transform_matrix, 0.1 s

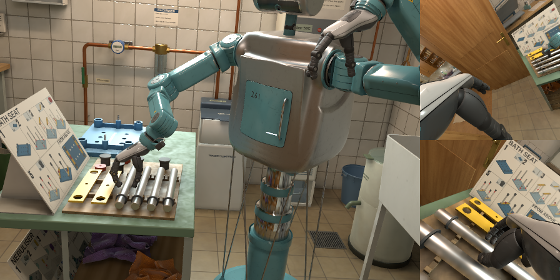R 546 -177 36, 9 10 -99, 75 -67 0, 32, tips 15 24 125, 21 70 125, 4 70 125. L 354 360 474, 1 0 -100, -97 26 -1, 96, tips 15 12 123, 21 -106 124, 4 -106 125. Base. Camera 1172 852 610, -65 -69 -33, -74 66 8
right matrix: 0.659 0.746 0.091 0.546 0.739 -0.665 0.103 -0.177 0.137 0.000 -0.991 0.036; gripper: 0.032; thumb: 0.015 0.024 0.125; index: 0.021 0.070 0.125; middle: 0.004 0.070 0.125
left matrix: -0.258 -0.966 0.005 0.354 -0.966 0.258 -0.001 0.360 0.000 -0.005 -1.000 0.474; gripper: 0.096; thumb: 0.015 0.012 0.123; index: 0.021 -0.106 0.124; middle: 0.004 -0.106 0.125
base: 0.000 0.000 0.000

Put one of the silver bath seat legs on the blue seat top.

right matrix: 0.659 0.747 0.091 0.546 0.739 -0.665 0.103 -0.177 0.137 -0.001 -0.991 0.036; gripper: 0.025; thumb: 0.015 0.028 0.124; index: 0.021 0.066 0.125; middle: 0.004 0.066 0.125
